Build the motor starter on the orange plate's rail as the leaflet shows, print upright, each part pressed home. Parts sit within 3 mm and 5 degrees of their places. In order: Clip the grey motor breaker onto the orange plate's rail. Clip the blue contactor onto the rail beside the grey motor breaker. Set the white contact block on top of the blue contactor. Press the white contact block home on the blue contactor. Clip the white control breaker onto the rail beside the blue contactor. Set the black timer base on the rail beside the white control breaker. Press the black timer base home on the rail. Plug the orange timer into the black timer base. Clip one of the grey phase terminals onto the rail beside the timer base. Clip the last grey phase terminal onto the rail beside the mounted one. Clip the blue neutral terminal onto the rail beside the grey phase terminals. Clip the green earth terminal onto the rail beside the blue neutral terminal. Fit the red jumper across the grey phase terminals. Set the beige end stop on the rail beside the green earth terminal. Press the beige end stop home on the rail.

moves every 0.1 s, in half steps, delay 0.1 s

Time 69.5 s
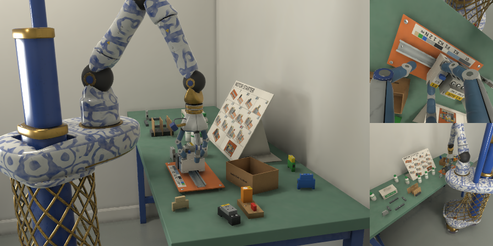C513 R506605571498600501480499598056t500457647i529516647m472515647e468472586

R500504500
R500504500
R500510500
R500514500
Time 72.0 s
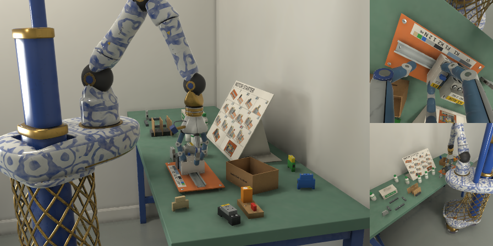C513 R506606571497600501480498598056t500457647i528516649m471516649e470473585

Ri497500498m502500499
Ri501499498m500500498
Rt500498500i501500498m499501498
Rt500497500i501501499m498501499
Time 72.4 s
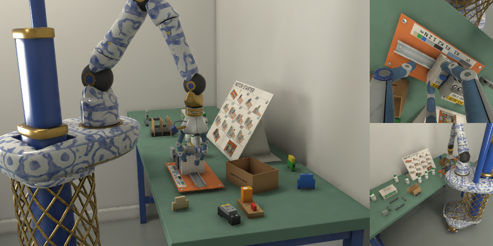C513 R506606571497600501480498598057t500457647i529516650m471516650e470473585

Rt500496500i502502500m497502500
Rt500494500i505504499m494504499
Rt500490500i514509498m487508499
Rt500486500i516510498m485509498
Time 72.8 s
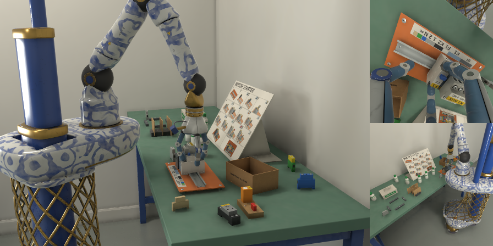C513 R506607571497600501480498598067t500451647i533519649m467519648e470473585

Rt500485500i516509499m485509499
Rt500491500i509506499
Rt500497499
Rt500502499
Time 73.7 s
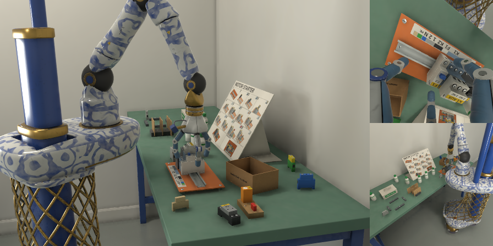C513 R506605571497600501480498598100t500441647i550529647m450528647e469472586

R504424494498514501500
R509446481498538501500
R515478466498562501500
R518496458498572501500i500499500
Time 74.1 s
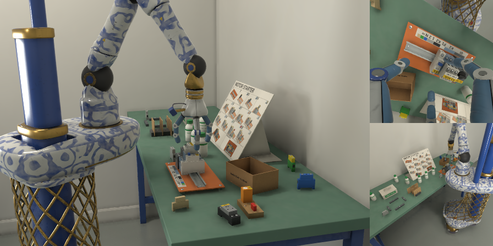C513 R506592570498600501488499599099t500443647i550529647m450529647e460466589

R517500457498574501500
R516500457497576499500
R516502459498576501500
R516506459498576501500
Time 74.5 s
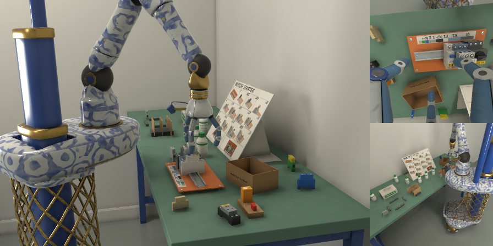C513 R510590560498600501546500589099t500443647i550529647m450529647e464469588

R516508459496574502500
R516508459496574500500
R518510458497576499500
R517510457497576499500
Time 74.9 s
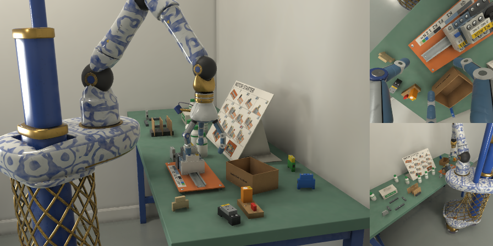C513 R514592552498600501586502551099t500443647i550529647m450529647e470473588

R516510457497574499500
R516510459497574499500
R516510459498576501500
R516510459498576501500e533532500
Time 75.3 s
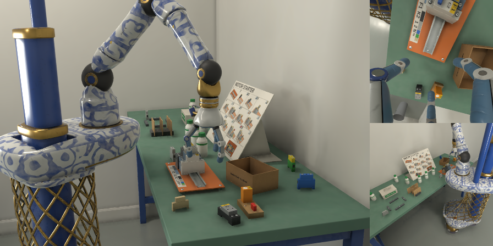C513 R517594542499600501600501497099t500443647i550529647m450529647e476478587

R516510459497574499500e533532500
R516510459497574499500
R516510457497574499500
R516510457497576499500
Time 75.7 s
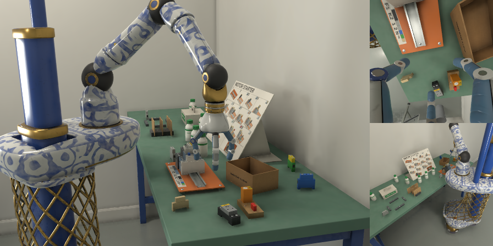C513 R521596534498600501583502444099t500443647i550529647m450529647e483485586

R516510457497576499500
R516510457497576499500
R516510459499574498500
R516510459499574498500
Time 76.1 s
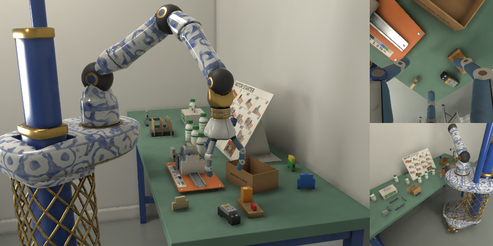C513 R524598525499600500540501409099t500443647i550529647m450529647e489493584

R516510457497576499500
R516510457498576501500
R516510459497574499500
R516510459499574498500
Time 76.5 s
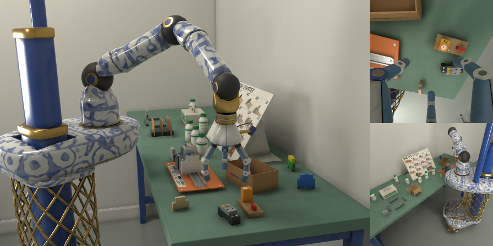C513 R528600516499600500486500401099t500443647i550529647m450529647e493502580

R516510457499576498500
R517510457497576499500
R516510459497574499500
R514514465499566498500
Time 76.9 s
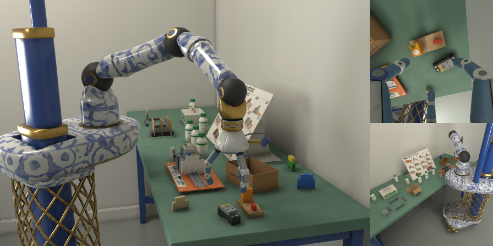C513 R531603507499600500436500423099t500443647i550529647m450529647e496511574

R512518468499556498500
R508528479499536498500
R502536490500518500500
R501526497e504524500
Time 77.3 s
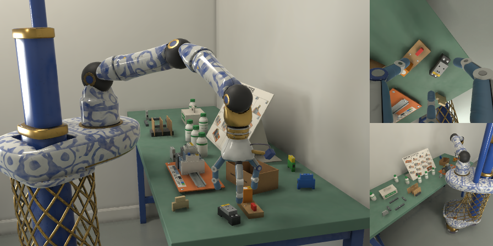C513 R534607500500600500411500455099t500443647i550529647m450529647e496520568

Re504512505
hold
hold
hold
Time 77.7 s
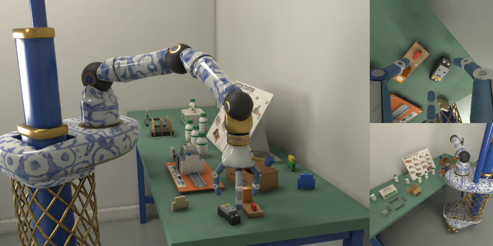C513 R534610500500600500410500457099t500443647i550529647m450529647e497523568

hold
Rt500521500
Rt500529503
Rt500528502
Rt500527499
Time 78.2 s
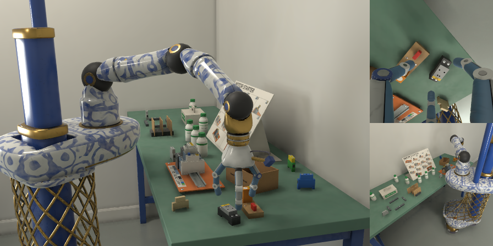C513 R534610500500600500410500457092t500453647i550529647m450529647e497523568

hold
hold
Rt500504499
hold
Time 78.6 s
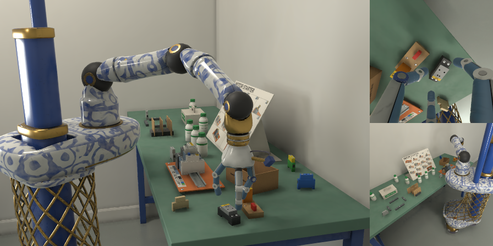C513 R534610500500600500410500457072t500484647i550529647m450529647e497523568

hold
R500516500497500499500
R500532500
R500542500
R499542498499500498500
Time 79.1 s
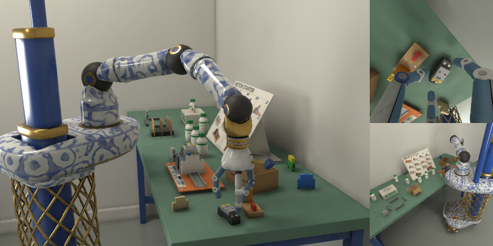C513 R534613500500600499410500457070t500486647i550529647m450529647e497524568

R500534500
R498522501
R500510500
hold
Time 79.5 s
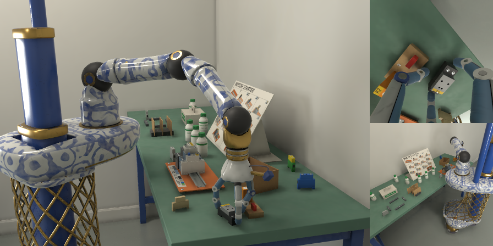C513 R534620500501600499410500457070t500486647i550529647m450529647e497528567

hold
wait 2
Ri492496500m508496500
hold
hold
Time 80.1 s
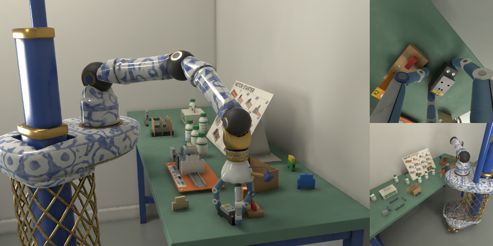C513 R534621500501600499410500457065t500486647i547527647m453527647e497528567

Ri496498500
Ri494497500m506497499
Ri492497499m508497498
Ri491497499m510496497
Ri489497499m511497498
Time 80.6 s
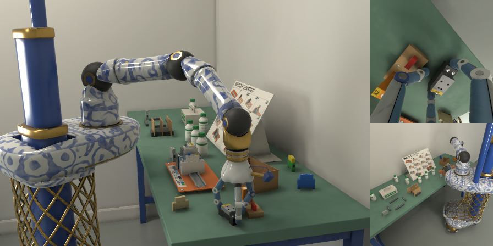C513 R534621500501600499410500457061t500486647i544524647m456524647e497528567

Ri487498499m512498499
Ri486499499m513500500
hold
hold
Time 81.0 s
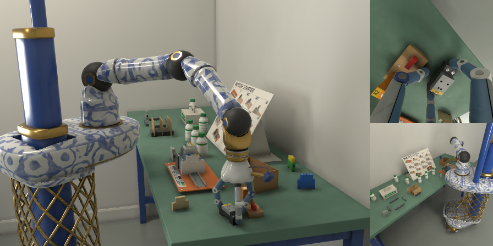C513 R534621500501600499410500457059t500486647i544524647m456523646e497528567

R500476500
R501448502
R498424505500490500500
R496418511501476502500
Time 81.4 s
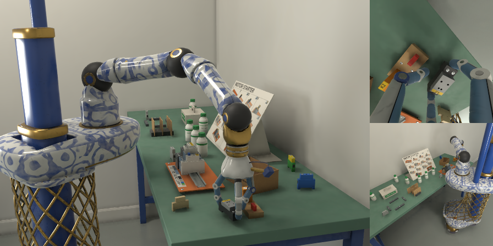C513 R534616500501600498410500457060t500486647i543524647m456525646e497525568

R491436519501454502500
R488462530501432502500
R486482535501422502500
R484490536499422503500e496462529
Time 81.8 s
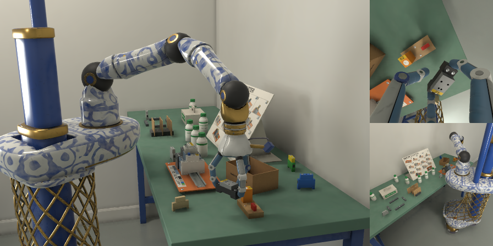C513 R532603504501600499428500430060t500486647i543524647m456525646e496513572

R484492536501422502500e495466527
R484492536501422502500
R486494535501420502500
R486498535501420502500
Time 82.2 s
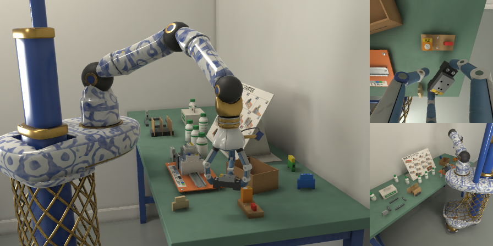C513 R529601512501600499478499403060t500486647i543524647m456525646e494505578

R486498535501422502500
R486498535501422502500
R486498535501422502500
R485500534502420504500
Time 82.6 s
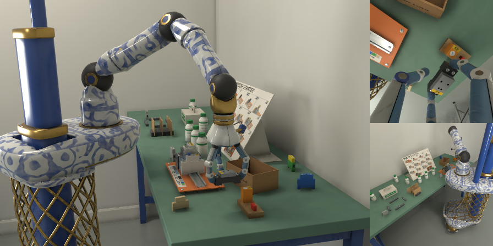C513 R526601519500600499535499406060t500486647i543524647m456525646e491497580

R485502534504420503500
R486506535503422501500
R486508535503422501500
R484510536501422502500
